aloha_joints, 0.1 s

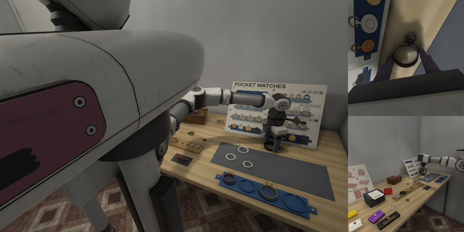R joints -7 96 101 76 82 81 -12, 765 -311 20, 0 0 -100, -83 -56 0, 62. Torso joints 584. Base. Camera 6 -291 548, 73 51 -45, 52 -84 -11
[-0.115, 1.672, 1.759, 1.327, 1.428, 1.415, -0.212, 0.57, 0.584, 0.000, 0.000, 0.000]

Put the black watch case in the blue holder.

[-0.115, 1.672, 1.758, 1.328, 1.428, 1.415, -0.212, 0.50, 0.584, 0.000, 0.000, 0.000]
